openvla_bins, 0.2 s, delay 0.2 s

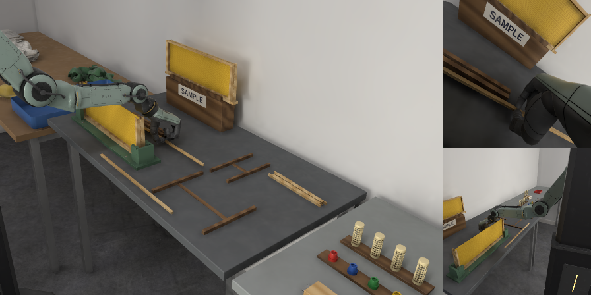R -213 -19 1700, -4 89 46, 83 -23 51, 0, tips 22 44 128, 25 66 130, 8 52 84, -13 49 74. Base. Camera 779, 4 -89 -46

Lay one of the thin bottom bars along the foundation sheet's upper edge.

128 127 127 128 128 128 1 128 128 128 128 128 128 128 128 126 128 128 127 128 128 128
